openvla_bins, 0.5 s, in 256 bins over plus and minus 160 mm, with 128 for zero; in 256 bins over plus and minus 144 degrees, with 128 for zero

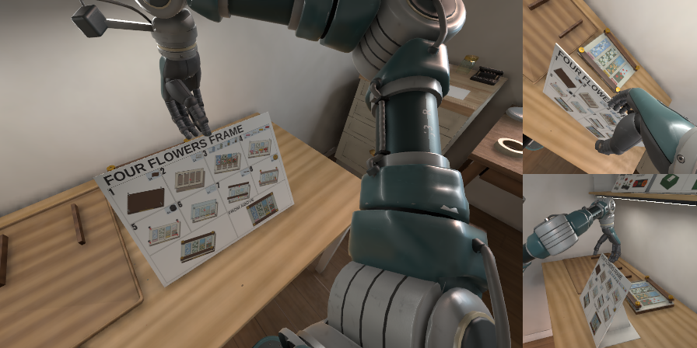R -130 -86 413, 36 85 38, -61 -10 79, 70, tips 15 4 124, 21 89 125, 4 90 125, -13 90 122, -27 90 109. Base. Head -38 46. Camera 555, 0 -69 -72

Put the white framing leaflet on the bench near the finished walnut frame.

done
